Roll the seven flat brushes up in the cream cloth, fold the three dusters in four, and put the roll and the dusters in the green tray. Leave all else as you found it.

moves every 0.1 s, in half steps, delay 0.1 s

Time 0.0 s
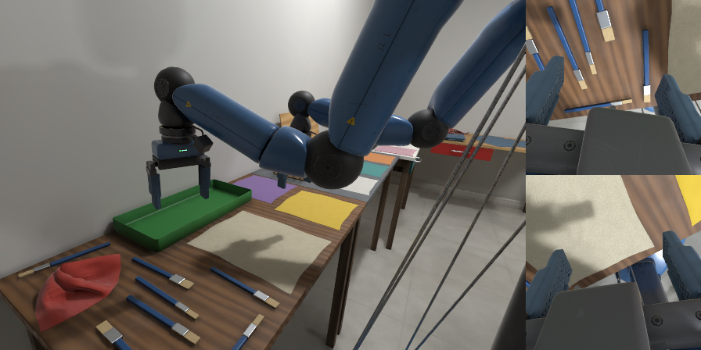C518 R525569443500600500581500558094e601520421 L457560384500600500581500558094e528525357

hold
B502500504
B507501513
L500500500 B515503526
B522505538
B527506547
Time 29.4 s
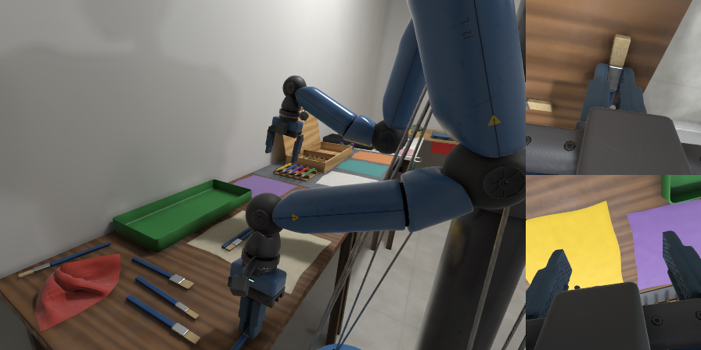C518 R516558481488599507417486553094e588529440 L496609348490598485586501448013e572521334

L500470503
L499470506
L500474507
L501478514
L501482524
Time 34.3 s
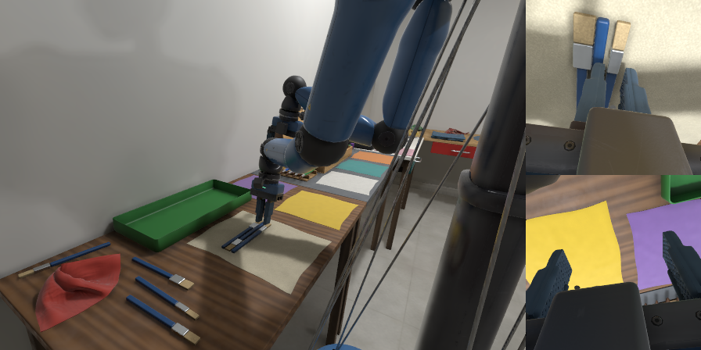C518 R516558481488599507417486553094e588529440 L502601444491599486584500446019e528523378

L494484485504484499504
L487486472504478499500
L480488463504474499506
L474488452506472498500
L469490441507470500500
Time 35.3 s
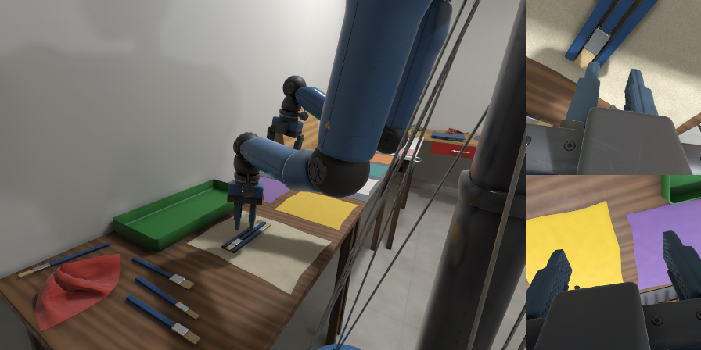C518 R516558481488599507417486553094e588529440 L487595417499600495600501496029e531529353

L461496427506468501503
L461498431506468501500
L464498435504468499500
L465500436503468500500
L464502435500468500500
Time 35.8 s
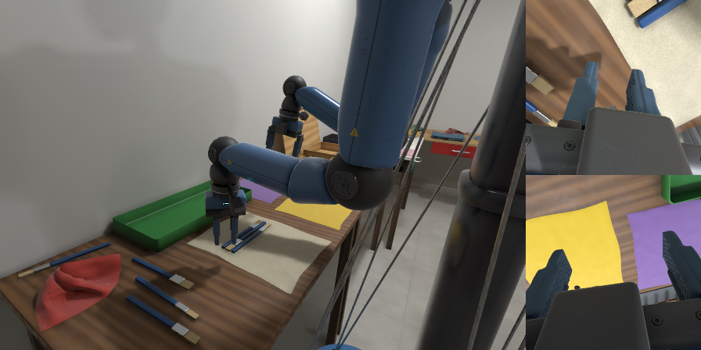C518 R516558481488599507417486553094e588529440 L476595398500600500596500527032e536529345

L461504431500468500500
L459506428500468500500
L458508427498466501500
L459508425498466501500
L461510427498468501500
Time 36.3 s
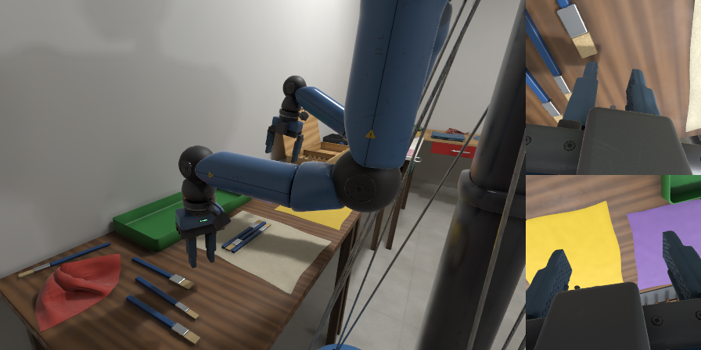C518 R516558481488599507417486553094e588529440 L466596380500600501584500554032e537529345

L460512430498468501500
L462514436498468501500
L466514441498470501500
L471514447500472500500
L475512456500474500500
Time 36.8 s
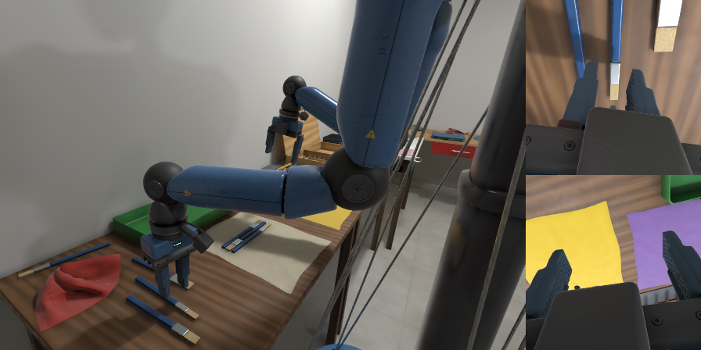C518 R516558481488599507417486553094e588529440 L455600361500600501563500578032e533529346

L483512468498476501500
L490514480498480501500
L494516489
L496516495
L498518497500500500500
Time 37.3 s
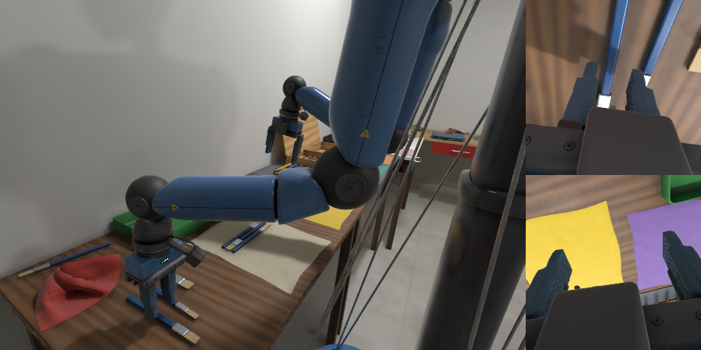C518 R516558481488599507417486553094e588529440 L452604355500600500551500586032e530529346

L499520498
L500522497
L499518498
L500512500
L500508500
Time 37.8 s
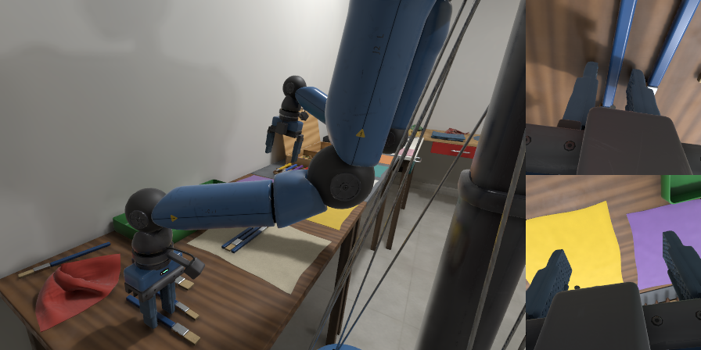C518 R516558481488599507417486553094e588529440 L452610355500600500551500586032e528529346

L500504500
hold
hold
L500500500500500500468
hold
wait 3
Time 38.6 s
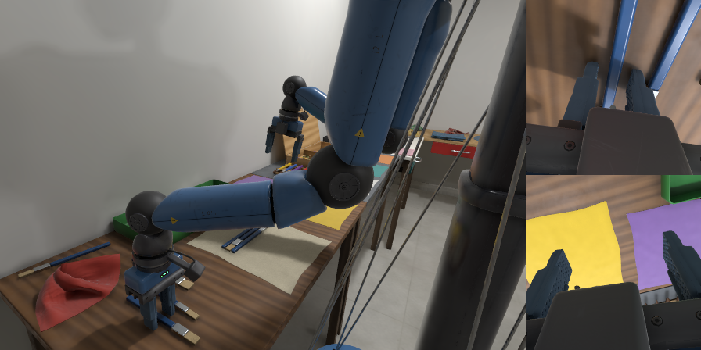C518 R516558481488599507417486553094e588529440 L451610355500600500551500586025e528529346

hold
hold
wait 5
L500492500
L501484502
L501476502
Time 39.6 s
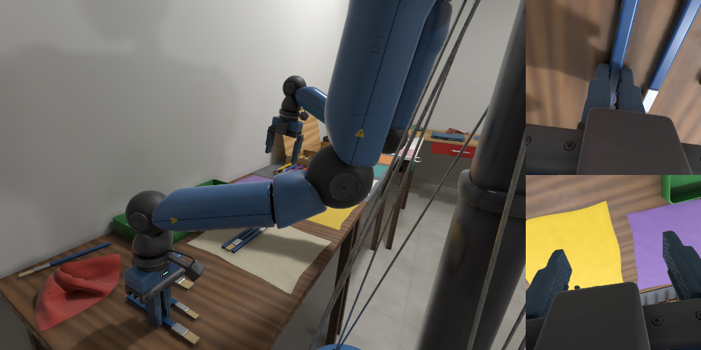C518 R516558481488599507417486553094e588529440 L451610355499600500551500586011e528529346

L502470503
L504468505
L504472505
L504480509499508498500
L508484517499516498500
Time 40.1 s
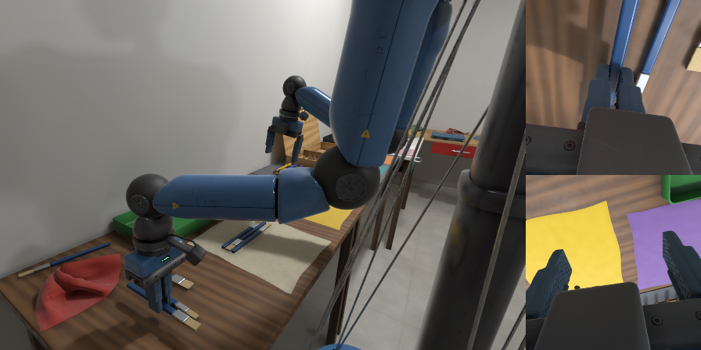C518 R516558481488599507417486553094e588529440 L452602356500600500552500585011e531529346

L510484527500522500500
L516486535500526500500
L521486544500528500500
L525488551500530500500
L527488557502532499500
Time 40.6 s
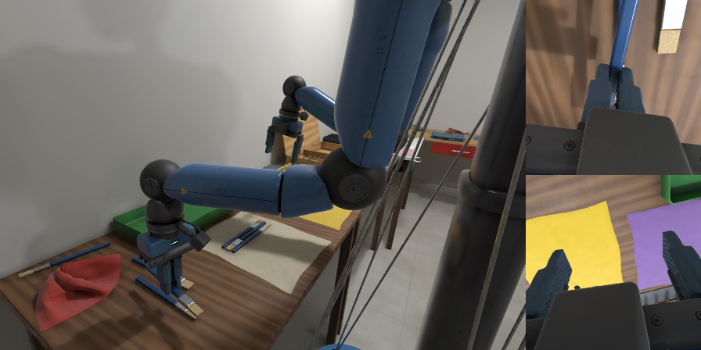C518 R516558481488599507417486553094e588529440 L456598365500600499570501571011e534529346

L525488561502532499500
L528490564500532500500
L531492564500532500500
L531492564502534499500
L531494564502534499500
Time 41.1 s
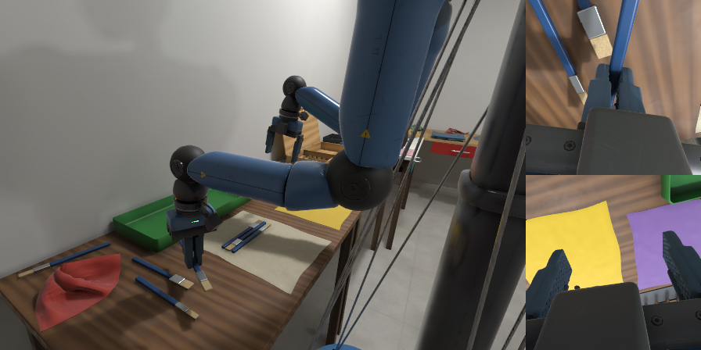C518 R516558481488599507417486553094e588529440 L464595381500600499587501549011e535529346

L528496561502532499500
L526498558500532500500
L525498556500532500500
L525500556502530499500
L527502560502532499500
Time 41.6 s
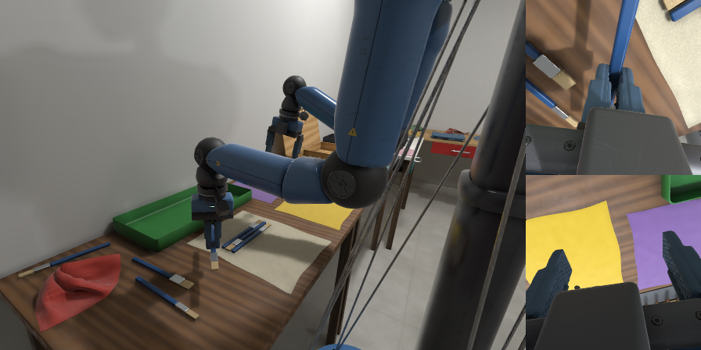C518 R516558481488599507417486553094e588529440 L471594398500600499598501519011e534529348

L529504563500534500500
L529504566500534500500
L529506566502532499500
L529506566502532499500
L529508563500534500500
